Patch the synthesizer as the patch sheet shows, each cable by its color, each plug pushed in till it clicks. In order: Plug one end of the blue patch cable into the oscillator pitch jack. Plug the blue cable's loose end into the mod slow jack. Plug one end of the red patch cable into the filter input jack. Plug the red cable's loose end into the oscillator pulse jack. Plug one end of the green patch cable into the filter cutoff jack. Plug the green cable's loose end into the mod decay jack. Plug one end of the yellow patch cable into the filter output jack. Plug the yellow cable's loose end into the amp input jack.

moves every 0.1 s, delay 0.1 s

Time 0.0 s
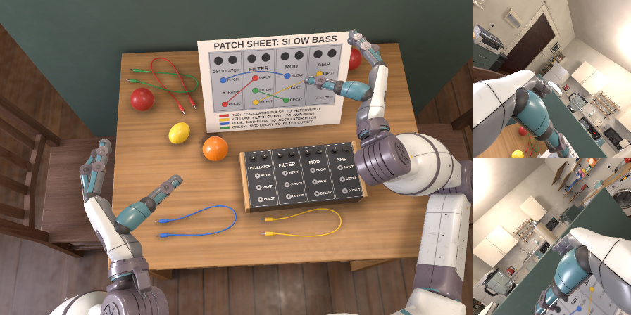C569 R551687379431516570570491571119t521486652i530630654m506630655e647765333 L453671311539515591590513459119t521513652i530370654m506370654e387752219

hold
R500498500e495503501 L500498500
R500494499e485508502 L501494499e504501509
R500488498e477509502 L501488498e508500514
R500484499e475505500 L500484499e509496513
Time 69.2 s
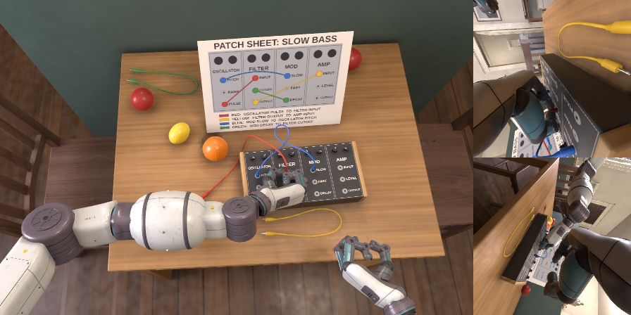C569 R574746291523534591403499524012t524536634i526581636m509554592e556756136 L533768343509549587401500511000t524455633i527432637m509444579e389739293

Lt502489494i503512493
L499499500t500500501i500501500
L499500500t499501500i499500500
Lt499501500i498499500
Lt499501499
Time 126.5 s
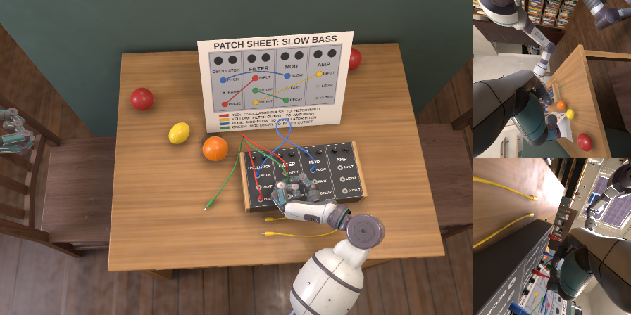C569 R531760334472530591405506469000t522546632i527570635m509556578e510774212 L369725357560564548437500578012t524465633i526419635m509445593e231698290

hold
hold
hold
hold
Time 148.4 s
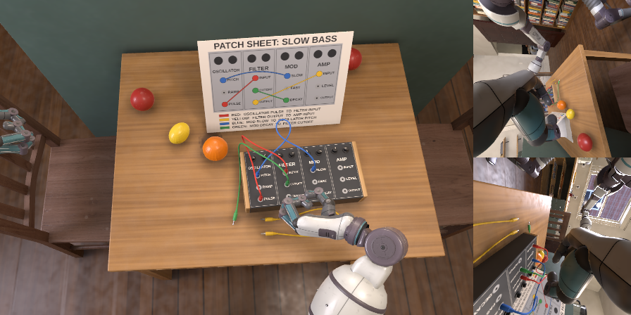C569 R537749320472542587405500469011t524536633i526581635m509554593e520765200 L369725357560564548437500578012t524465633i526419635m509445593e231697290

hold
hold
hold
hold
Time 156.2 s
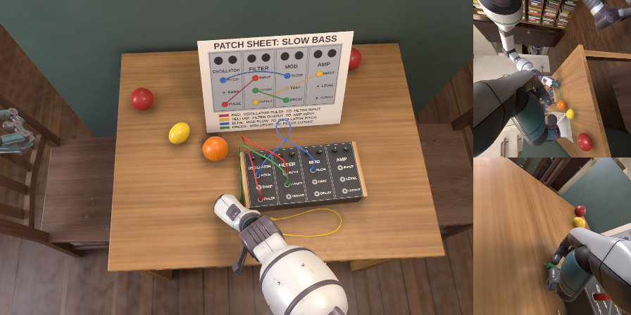C569 R497789316517596520426499568000t524545632i527573633m509554589e552671207 L369725357560564548437500578012t524465633i526419635m509445593e231697290

Rm500500496
Rm500500496
R503505498t501504499i501496500m500500496
R502500499t502510495i502490496m500501497
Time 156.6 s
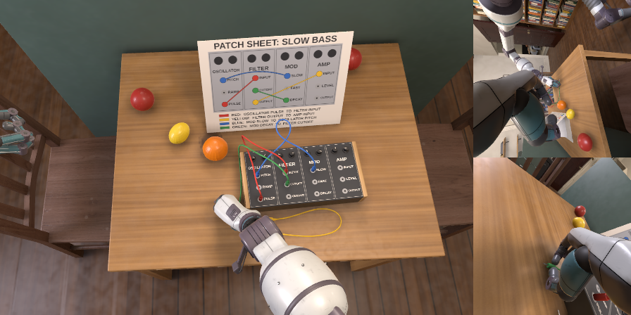C569 R497788316517596520426499568000t524545632i527573633m509554584e552671207 L369725357560564548437500578012t524465633i526419635m509445593e231697290

R501494500t502517491i503483492m500501498
R496486500500502500500t502517491i503482490m500501498
R488481500500504500500m500501497
R477486500500506500500t501513494i501485491m500501497
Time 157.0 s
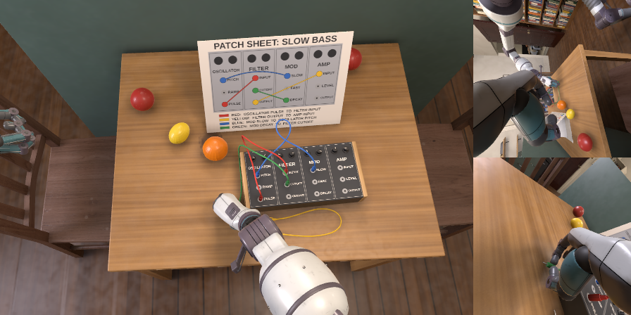C569 R496785316518596519428499569000t525548631i529572635m509555581e552671205 L370725357560564548437500578012t524465633i526419635m509445593e232697290

R466493501500508500500t501509497i500489494m500501497
R460498501500508500500t501507497i500490494
R458499502500508500500t501510496i501488493
R458500501500508500500t502512494i503486491
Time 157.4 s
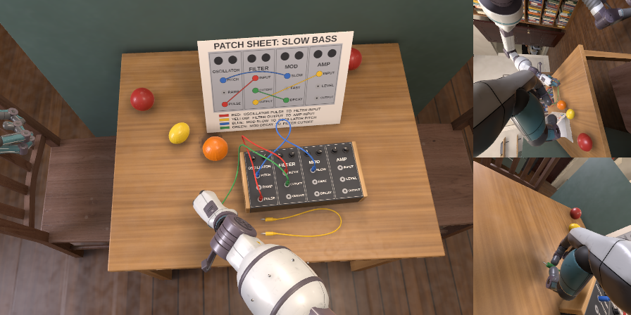C569 R482782316520596517436500577000t524547632i527572635m509556577e552673209 L369725357560564548437500578012t524465633i526419635m509445593e231697290

R458501501501508501500t502514493i503484490m500500501
R462505501501508501500t502516491i503482488
R468510501501508500500t502518490i498481487
R480514501501506500500
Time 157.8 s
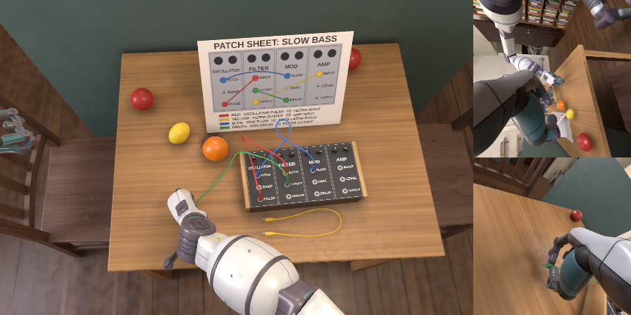C569 R465783316522596514446500584000t523548632i532571635m509556578e550675225 L369725357560564548437500578012t524465633i526419635m509445593e231697290

R492516500500504501500t505517491
R498510499
R500504499t504513494i502483489
Rt503509496i501487491m500500499
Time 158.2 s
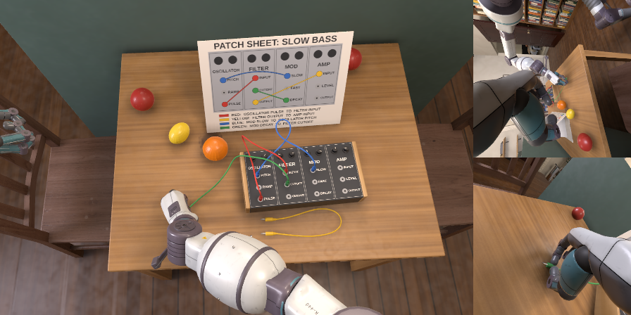C569 R461788316522597513451500587000t523548631i529571635m509556578e548678234 L370725357560564548437500578012t524465633i526419635m509445593e231697290

R501501500t503506498i501490494
Rt503506498i502491494
Rt501503499i501496498
Rt499501499i500500501m500500501
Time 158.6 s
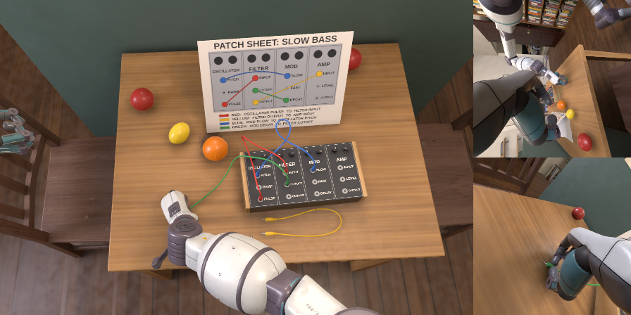C569 R461788316522597513450500587000t524547632i527571635m509556577e548678233 L369725357560564548437500578012t524465633i526419635m509445593e231697290

Rt500500499i500501500
Rt500500499
Rt500500499i500502500
Rt500499500i499502500
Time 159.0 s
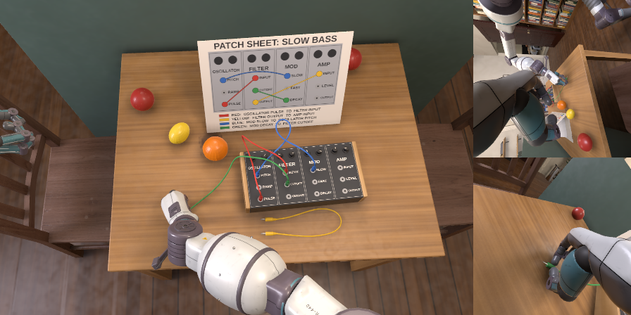C569 R462788316522597513450500587000t523546632i527572635m509556578e548678233 L369725357560564548437500578012t524465633i526419635m509445593e231697290

Rt500494500i499506500m500499501
Rt500488503i498511501m500499506
Rt501490502i498513501m500500507
Rt501494501i499511501m500500507
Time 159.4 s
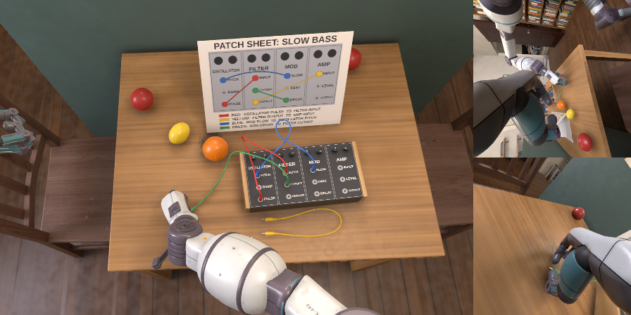C569 R462788316522597513450500587009t523537633i526580635m509555582e548678233 L369725357560564548437500578012t524465633i526419635m509445593e231697290

Ri499507500m499500507
Rm499499506
Ri499501500m500499505
Ri500499501
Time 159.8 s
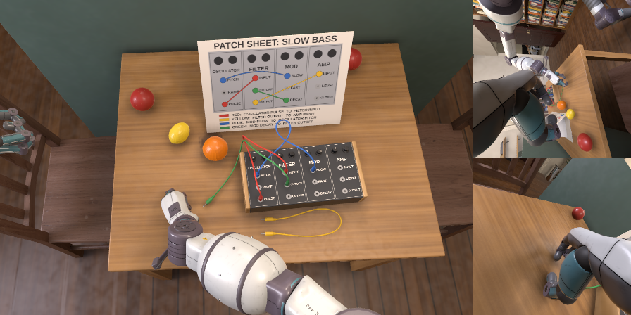C569 R462788316522597513450499587017t524534633i525588635m508555591e548678233 L369725357560564548437500578012t524465633i526419635m509445593e231697290

Ri500498501
Ri500498501
Ri500497501
hold
R501499499499500501500i500497500
R501496499498500503500i500497500
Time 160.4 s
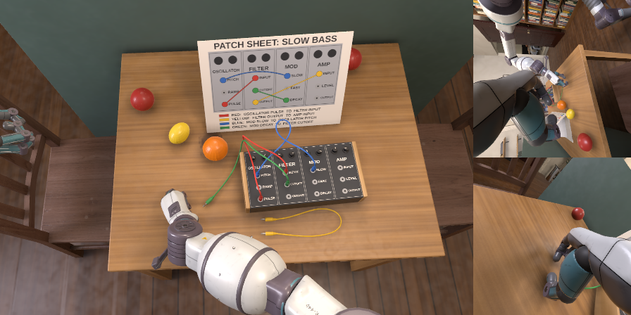C569 R461788316522597513450499587015t524534633i525585636m509554592e548678233 L369725357560564548437500578012t524465633i526419635m509445593e231697290

R501493500496500507500
R502493501494500510500
R503494501492500513500
R503495500491500516500e501486490
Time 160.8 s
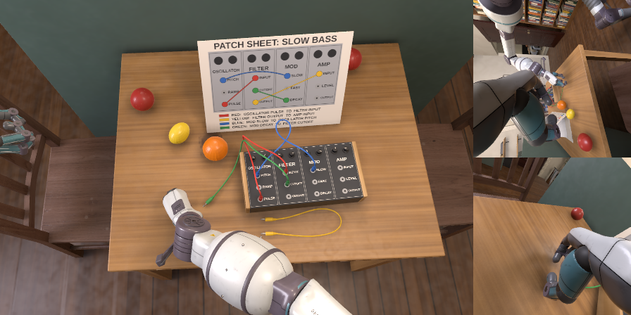C569 R462786316513599508450500587014t524534633i526582636m509554592e549675230 L369725357560564548437500578012t524465633i526419635m509445593e231697290

R504495501491500516500i500501500e499482496
R505495501492500515500e496475504
R504496501492500513500e492468514
R503498501494500510500e490467519
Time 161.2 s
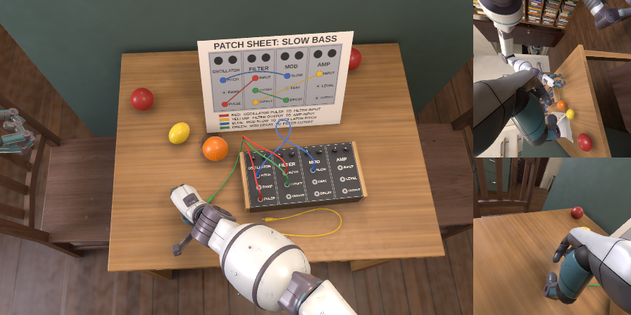C569 R462784315491599495450499587014t524534633i526583636m509554592e548668228 L370725357560564548437500578012t524465633i526419635m509445593e231697290

R504499502496500507500e490473518
R505500501496500505500e496488507
R503501500496500505500e502507497
R503501500496500506500e508523486
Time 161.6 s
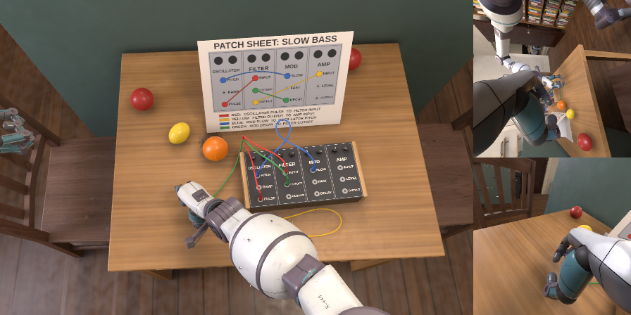C569 R463783315479597489450499587014t524534633i526583636m509554592e545658234 L369725357560564548437500578012t524465633i526419635m509445593e231697290

R504500500495500509500
R506501499493501512500e511540476
R508502499492501515500e507533484
R507501500492500516500
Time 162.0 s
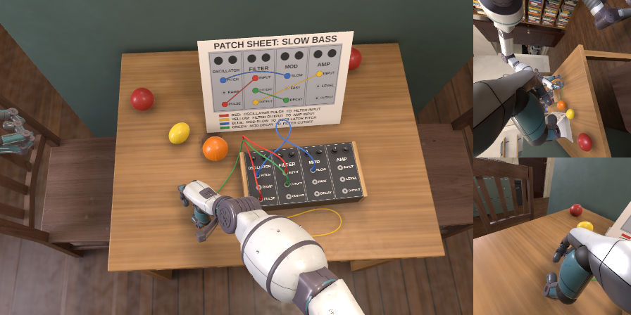C569 R464783315467593481450500587014t524534633i526583636m509554592e549671226 L369725357560564548437500578012t524465633i526419635m509445593e231698290

R506501500492500515500
R505501500493500512500
R504501500496500509500
hold
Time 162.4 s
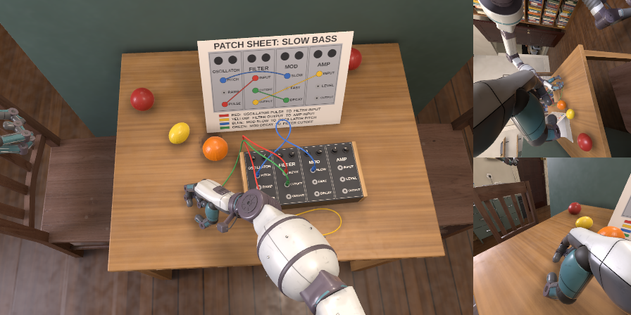C569 R466782315449581471450500587014t524534633i526583636m509554592e550680223 L369725357560564548437500578012t524465633i526419635m509445593e231698290

hold
hold
hold
R508498505500501499500
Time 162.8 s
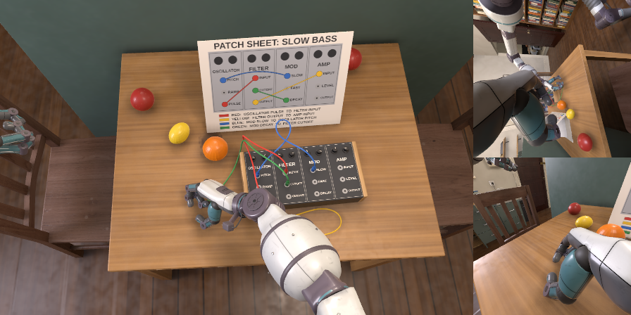C569 R467782315446579470450499587014t524534633i526583636m509554592e551682223 L369725357560564548437500578012t524465633i526419635m509445593e231698290

R517495510501502497500
R519493511502505494500
R518493509504507491500
R519495510505507490500
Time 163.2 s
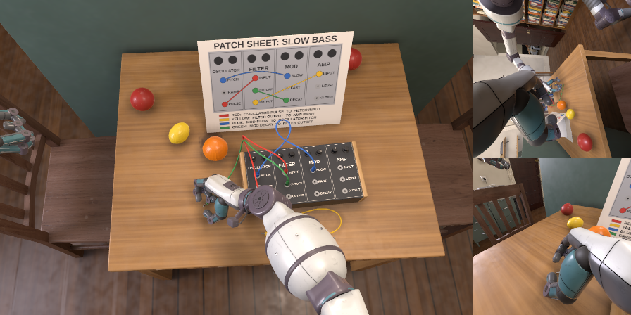C569 R473781319450583474455500589014t524534633i526583636m509554592e551680221 L370725357560564548437500578012t524465633i526419635m509445593e231698290

R522498512504506492500
R518505511502503496500
R512512508501501498500
R506510504
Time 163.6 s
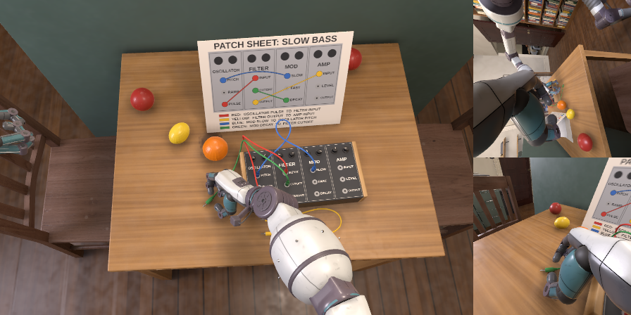C569 R481782323456588482461500592014t524534633i526583636m509554592e551678219 L369725357560564548437500578012t524465633i526419635m509445593e231698290

R501503502
hold
hold
R492507502500501500500
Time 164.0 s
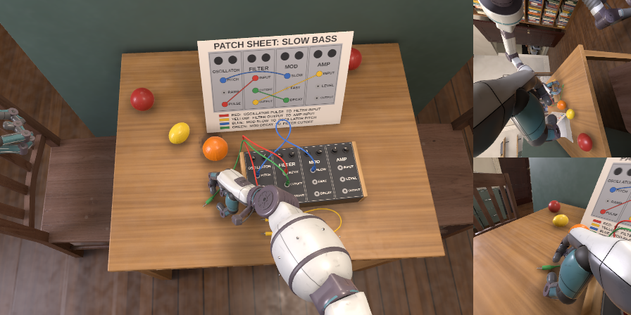C569 R482783324456588482461500592014t524534633i526583636m509554592e551678220 L369725357560564548437500578012t524465633i526419635m509445593e231698290

R485514505500503499500
R487517504500503499500
R493516502500503499500
R498510499
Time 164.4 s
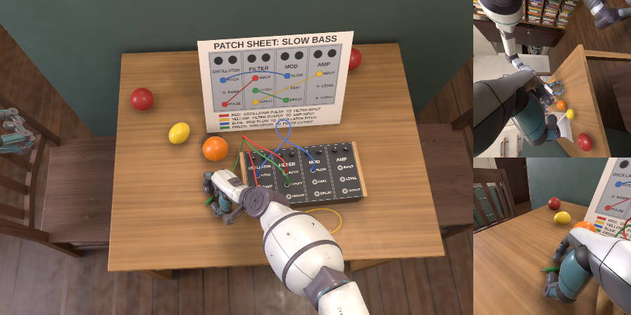C569 R478788326457589483464500593014t525534633i526582635m509554593e550678225 L369725357560564548437500578012t524465633i526419635m509445593e231698290

R499508498
hold
Rt498499502
Rt499500502i500500501
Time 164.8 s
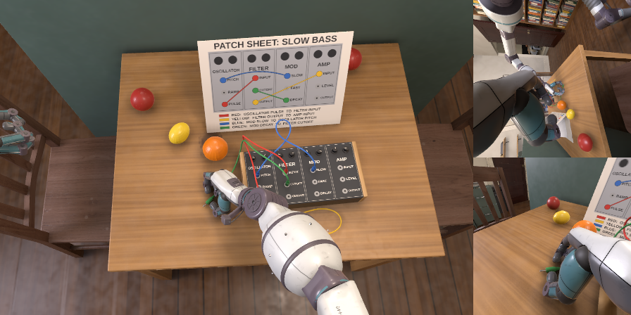C569 R477789326457589484466500594013t525535632i526582634m509554593e550678226 L369725356560564548437500578012t524465633i526419635m509445593e231698290

Rt499504501i500496501
hold
Ri500496501
Ri500496501
Ri500496501
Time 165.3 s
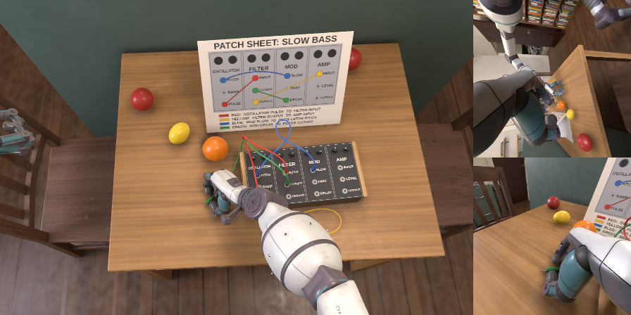C569 R477789326457589484466500594009t526537632i526579635m509554592e550678226 L369725356560564548437500578012t524465633i526419635m509445593e231698290

Rt498502501i500496501
Rt498503501i500496501
Ri500496501
Rt498503501i500496501
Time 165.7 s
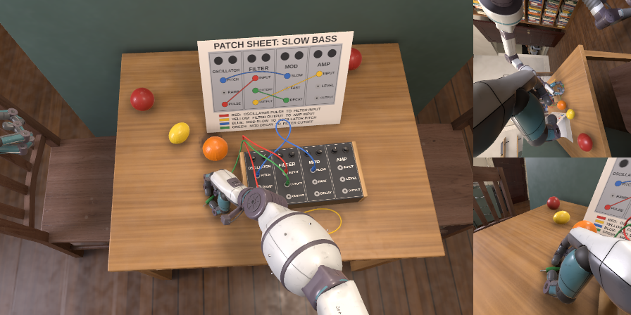C569 R477789326457589484466500594006t526538632i527574635m509554592e550678226 L369725356560564548437500578012t524465633i526419635m509445593e231698290

Rt499504501i501495501
Ri501495500
Rt498504501i500495500
Rt498499501i499500500
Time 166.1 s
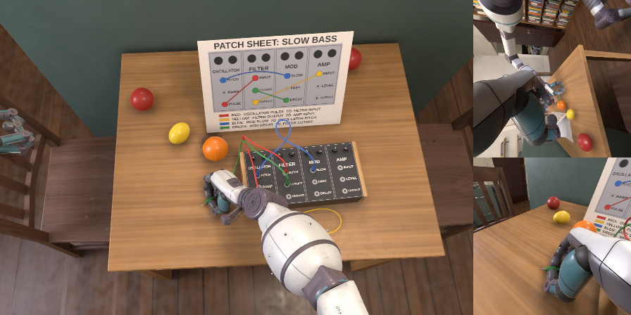C569 R477789326457589484466500594001t526541633i528569635m509554592e550678226 L369725356560564548437500578012t524465633i526419635m509445593e231698290

Rt498501500i500499499m500500499
Rt499503499i501497498m500499496
hold
Rm500500496
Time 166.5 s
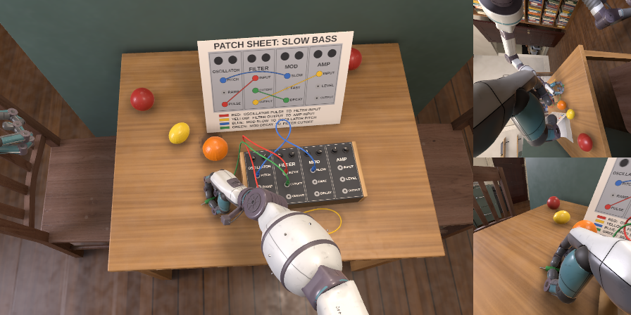C569 R477789326457589484466500594000t526541632i528568634m509554591e550678226 L369725356560564548437500578012t524465633i526419635m509445593e231698290

Rm500500496
hold
Rt498503500m500500496
R500505499t498505500i500496499m500500496
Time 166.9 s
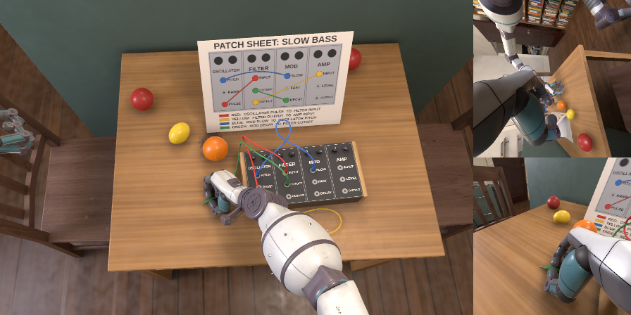C569 R477789326457589484466500594000t526541631i528567634m509554586e550678226 L369725356560564548437500578012t524465633i526419635m509445593e231698290

R500501499t499512496i501490495m500501497
R500495499t500519492i503483490m500501498
R500487500t501521490i504482488m500501498
R500481500i504481488m500501497
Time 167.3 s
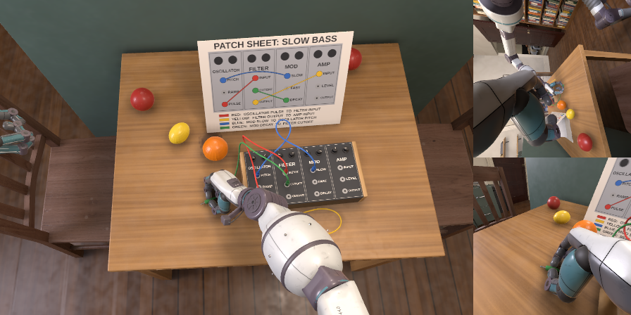C569 R477788326457589484465501594000t525543632i528567635m509555582e550677226 L369725357560564548437500578012t524465633i526419635m509445593e231698290

R500479500t501516492i503484490m500501497
R500481500t501512495i503487493m500501497
R500488500t500509496i502489494
hold
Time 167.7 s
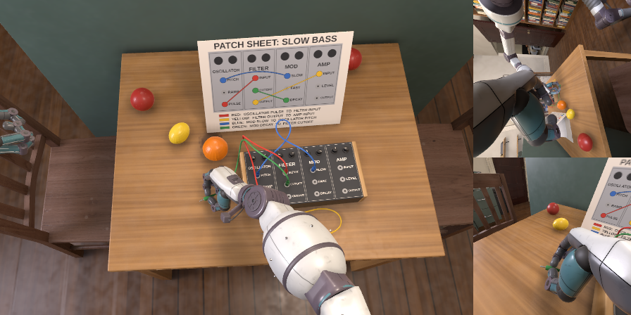C569 R477780326457589484466500594000t525543633i527567635m509556578e550674222 L369725357560564548437500578012t524465633i526419635m509445593e231698290

hold
hold
R499485500501499500500
R497469500502498499500
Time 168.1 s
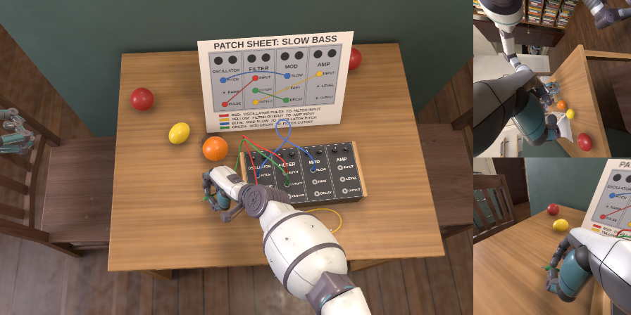C569 R477779326457589484465500594000t525543633i528567636m509556577e550674222 L369725357560564548437500578012t524465633i526419635m509445593e231698290

R497455499506496496500t501511494i502489493m500500501
R498450498510493494500
R501448497512491493500t501513493i501487492
R504449498513491492500t502516492i500485490
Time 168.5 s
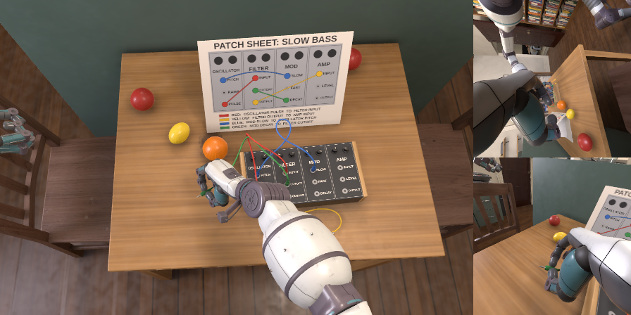C569 R477762326462592490460494591000t525543633i531567636m509556578e551670213 L369725357560564548437500578012t524465633i526419635m509445593e231698290

R507451499513490492500t502518491i500483489
R510453499513490492500t503520489i503481487
R512456499513490492500t504521488i505479486
R515458499513490492500i504479485
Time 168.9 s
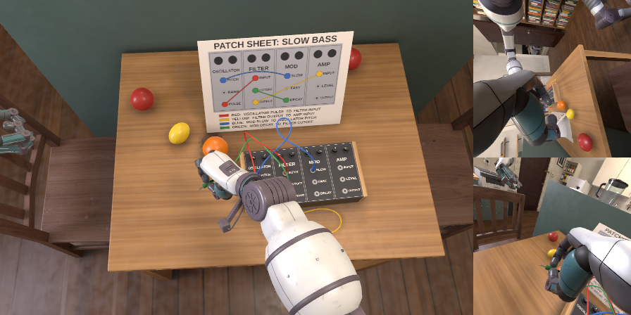C569 R480741325474597505446482582000t525544633i528567636m509556578e552673200 L369725357560564548437500578012t524465633i526419635m509445593e231698290

R520462499513490492500
R524466499513490492500
R529473499513490492500
R534478500513491492500
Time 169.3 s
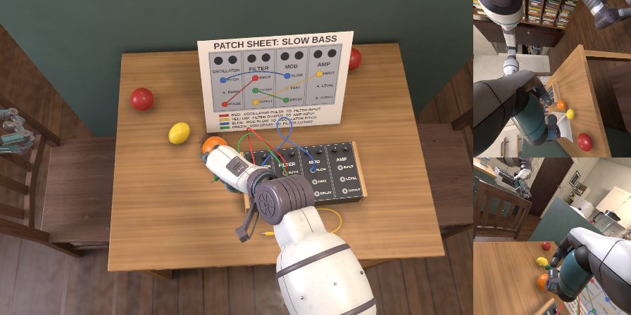C569 R489724326484596522432474568000t525543633i528567636m509556578e552679192 L369725357560564548437500578012t524465633i526419635m509445593e231698290

R537484500513491492500
R539488500513490492500
R540495500513490492500
R541499500513491492500
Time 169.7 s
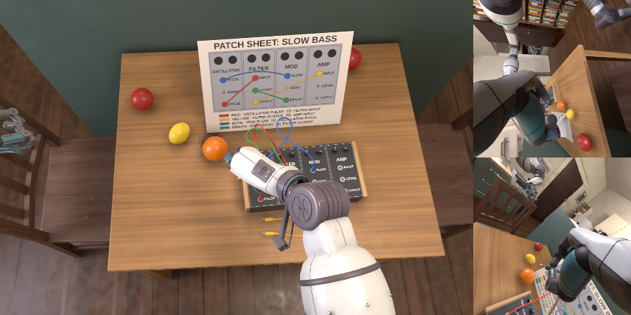C569 R505716326491591540420470551000t525543633i528567636m509556578e551686185 L369725357560564548437500578012t524465633i526419635m509445593e231698290

R542503500513491492500
R542505500514491491500
R541510501514491491500
R540516501513491491500e499505497
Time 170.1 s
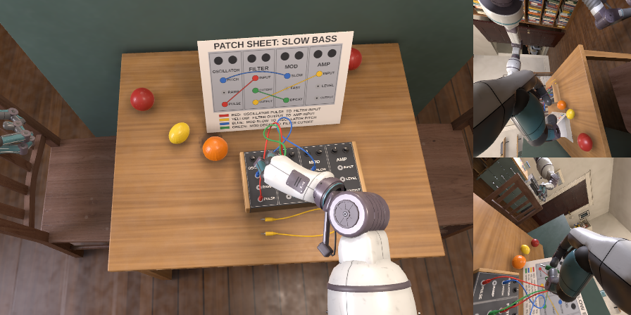C569 R523716327494582557410471533000t525543633i528567636m509556578e550693181 L369725357560564548437500578012t524465633i526419635m509445593e231698290

R539522500513490491500t503519490i504481487
R536529500513490491500t503516492i503484489m500500499
R531536500513491491500t503512494i503487492
R525543500513491491500t502509496i502490494
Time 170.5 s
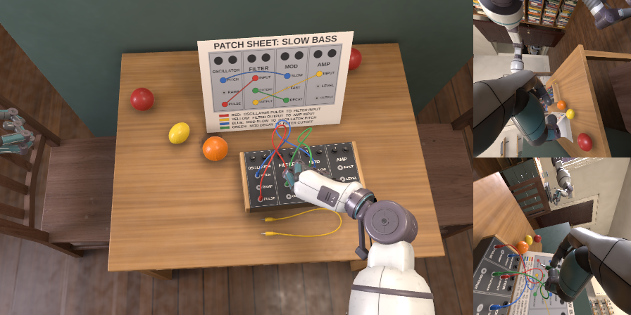C569 R539725328494569572404477513000t525543633i528567636m509556578e550696180 L369725357560564548437500578012t524465633i526419635m509445593e231698290

R521548500514491491500t502511495i502489493e501500505
R517548500513491492500t502510496i502490494m500500501e502493508
R511536500509494494500t502510495e502492508
R506521501505497496500e502493508
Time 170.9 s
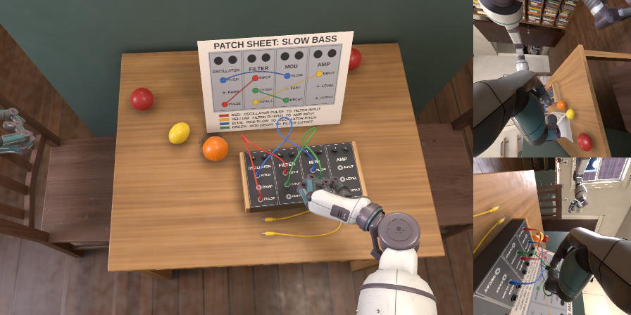C569 R548744329490554583401488496000t525543633i527567636m509556577e550696182 L369725357560564548437500578012t524465633i526419635m509445593e231698290

R503514500503498497500t502512494i503488492e502491507
R503513500502498498500t502510495i502490493e501490506
R504513500502499498500i502490494e501495505
R504512500502499498500e500502503
